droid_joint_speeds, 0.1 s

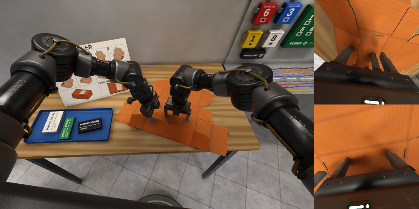R joints 78 -5 -116 54 -62 1 -17, 577 -40 15, 6 -1 -100, -18 -98 0, 103. L joints 85 15 -119 85 -42 -4 58, 554 70 53, 12 -28 -95, 97 -18 18, 82. Torso joints 858. Base. Head 7 53. Camera 118 9 697, 61 7 -79, 12 -99 0

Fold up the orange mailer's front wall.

[0.00, -0.01, 0.00, -0.01, 0.00, 0.01, -0.01, 0.05, -0.08, -0.04, -0.01, -0.14, 0.04, 0.02, -0.07, 0.27, -0.001, 0.000, 0.000, 0.00, 0.00, 0.00]
